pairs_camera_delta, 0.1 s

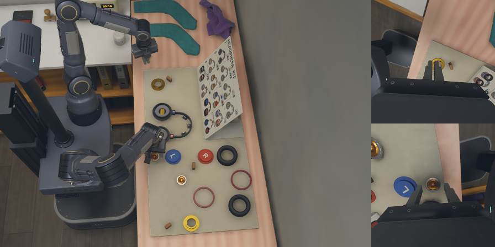R -140 136 1783, -1 45 89, -100 -6 2, 57. L -185 -294 1891, -1 45 89, 93 -33 18, 4. Base. Camera 1706, 1 -45 -90

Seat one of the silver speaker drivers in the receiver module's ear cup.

R: position x=+0 y=+7 z=+13 rotation rx=+0.1 ry=+0.1 rz=+0.0 | L: position x=+0 y=+0 z=+0 grip=+3 | base forward=+0 left=+0 turn_left=+0.0
